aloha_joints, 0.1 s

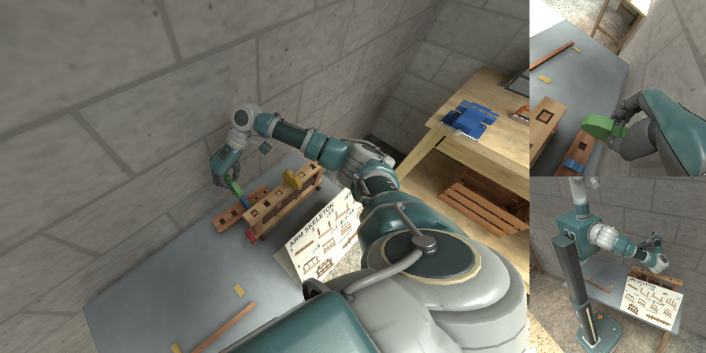R joints 46 38 -52 85 91 -81 -68, 499 -104 282, -5 -2 -100, -20 98 -1, 12, tips 15 32 124, 24 58 126, 7 59 125, -10 43 56, -22 42 51. Torso joints 897. Base. Head -27 56. Camera 118 -36 866, 50 -25 -83, -45 -89 0
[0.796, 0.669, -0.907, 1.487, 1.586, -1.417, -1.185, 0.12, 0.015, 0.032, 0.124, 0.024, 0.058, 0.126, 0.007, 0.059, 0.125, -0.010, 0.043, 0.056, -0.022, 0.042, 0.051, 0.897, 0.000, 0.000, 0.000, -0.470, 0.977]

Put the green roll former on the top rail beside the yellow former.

[0.812, 0.767, -0.884, 1.613, 1.653, -1.465, -1.126, 0.01, 0.018, 0.057, 0.114, 0.021, 0.044, 0.120, 0.006, 0.048, 0.119, -0.010, 0.043, 0.056, -0.021, 0.042, 0.051, 0.897, 0.000, 0.000, 0.000, -0.470, 0.977]
